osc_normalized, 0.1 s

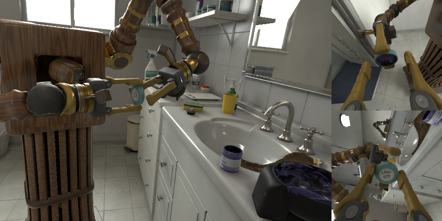R 419 135 163, 0 100 2, 0 2 -100, 53. L 420 157 162, 0 -90 -44, -100 -1 0, 84. Camera 922 -125 285, -78 56 -27, 56 82 9

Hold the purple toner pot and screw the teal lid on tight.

[0.000, -0.025, 0.001, -0.048, -0.019, 0.028, 0.12, 0.022, 0.080, 0.027, -0.009, -0.009, 0.000, -0.67]
